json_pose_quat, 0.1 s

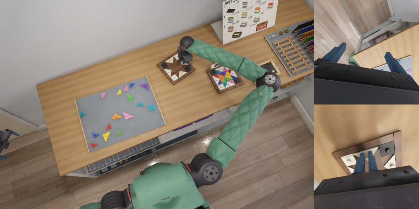R 764 -452 828, 0 0 -100, -99 -14 0, 11. L 559 631 1044, 0 0 -100, 74 -67 0, 110. Camera 102 7 2222, 30 -12 -95, -38 -92 -1
{"right": {"position": [0.764, -0.452, 0.828], "rotation": [0.000, 0.757, -0.654, 0.002], "gripper": 0.011}, "left": {"position": [0.559, 0.631, 1.044], "rotation": [0.001, -0.914, -0.406, 0.000], "gripper": 0.110}}

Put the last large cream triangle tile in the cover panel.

{"right": {"position": [0.764, -0.453, 0.826], "gripper": 0.000}, "left": {"rotation": [0.000, -0.914, -0.405, 0.000]}}
